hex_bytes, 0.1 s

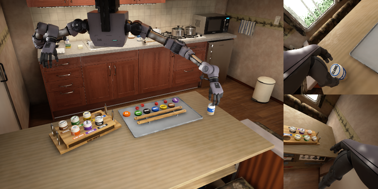R -596 482 1322, 0 100 0, -10 0 -99, 96, tips 15 -12 123, 26 105 124, 5 106 125, -16 106 122, -40 102 103. L 505 737 1253, -1 100 0, -16 0 99, 59, tips 15 -10 124, 24 -84 125, 5 -84 125, -11 -40 66, -27 -38 59. Base. Camera 1673, 0 48 88, 100 -1 0

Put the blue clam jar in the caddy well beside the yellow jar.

80080080080080080000080080080080080080080080080080080080080080080080180081580080080061D800800800800800800800800800800800800800800800800800800
